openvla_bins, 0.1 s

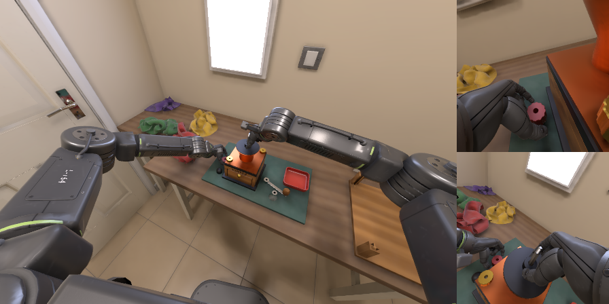R 75 -31 581, -34 62 71, 17 -70 70, 9, tips 13 24 104, 13 56 105, 6 37 54, -8 34 49, -18 34 44. L -16 35 732, 43 69 58, -18 69 -70, 32, tips 12 -9 105, 13 -70 106, 5 -36 62, -9 -34 55, -18 -33 50. Base. Camera 573, 0 -71 -70

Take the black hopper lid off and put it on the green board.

128 125 124 128 128 128 0 128 128 128 128 128 128 128 128 128 128 128 128 128 128 128 125 121 121 128 129 129 95 128 126 128 127 130 128 128 128 128 128 128 128 128 128 128 128 128 128
